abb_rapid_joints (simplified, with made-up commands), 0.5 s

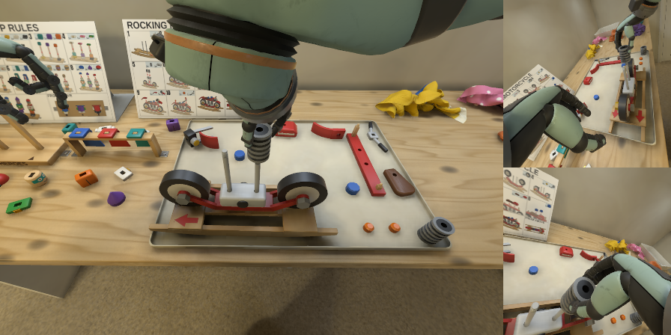R joints 153 44 -102 112 -116 101 -72, 494 -10 244, 16 19 -97, 75 -66 0, 31, tips 13 16 104, 18 60 105, 3 59 105. L joints 103 99 -62 96 164 -92 15, 499 299 285, -25 -24 -94, -71 71 0, 22, tips 13 -15 104, 12 -63 105, 6 -36 62. Torso joints 116. Base. Head 0 31. Camera 244 2 452, 66 0 -75, 0 -100 0
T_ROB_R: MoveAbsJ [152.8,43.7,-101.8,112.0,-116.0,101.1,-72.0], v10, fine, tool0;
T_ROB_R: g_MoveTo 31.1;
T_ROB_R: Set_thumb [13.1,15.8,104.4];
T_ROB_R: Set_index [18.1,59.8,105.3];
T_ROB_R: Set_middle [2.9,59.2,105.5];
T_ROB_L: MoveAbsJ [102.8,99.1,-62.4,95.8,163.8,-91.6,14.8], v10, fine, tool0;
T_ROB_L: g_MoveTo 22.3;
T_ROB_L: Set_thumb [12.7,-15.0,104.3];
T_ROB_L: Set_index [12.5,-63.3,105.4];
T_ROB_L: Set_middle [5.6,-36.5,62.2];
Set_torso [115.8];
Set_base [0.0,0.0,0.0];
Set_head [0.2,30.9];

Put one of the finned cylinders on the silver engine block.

T_ROB_R: MoveAbsJ [152.2,42.9,-102.2,112.4,-116.6,100.9,-71.0], v20, fine, tool0;
T_ROB_R: g_MoveTo 16.2;
T_ROB_R: Set_thumb [14.1,30.1,101.4];
T_ROB_R: Set_index [17.2,51.6,103.6];
T_ROB_R: Set_middle [3.4,54.1,104.1];
T_ROB_L: g_MoveTo 22.7;
T_ROB_L: Set_thumb [12.7,-14.9,104.3];
T_ROB_L: Set_index [12.8,-64.0,105.4];
T_ROB_L: Set_middle [5.6,-36.5,62.3];
Set_base [0.0,-0.1,0.0];
